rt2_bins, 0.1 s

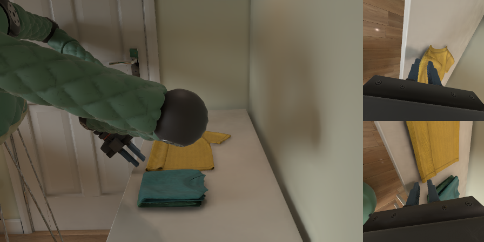R 486 94 802, 63 -13 -76, 75 -15 65, 20. L 552 434 804, 63 -12 -77, 75 -15 64, 20. Base. Camera 493 -974 1314, 13 93 -34, 99 -15 -5

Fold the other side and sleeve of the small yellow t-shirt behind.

0 127 128 133 129 134 128 201 127 127 133 129 134 128 201 128 128 128
